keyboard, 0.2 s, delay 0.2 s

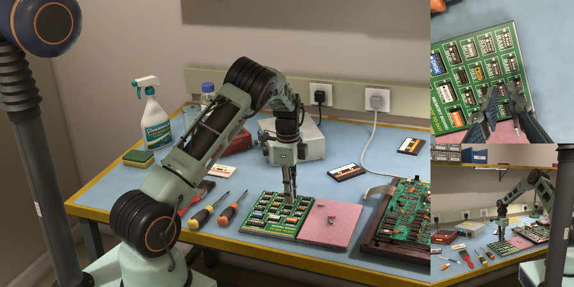R 118 950 1460, -1 100 0, 41 0 91, 17. Base. Camera 1815, -5 46 89, 99 10 0

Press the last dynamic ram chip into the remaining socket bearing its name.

> d2 r11 s3 e2 x2
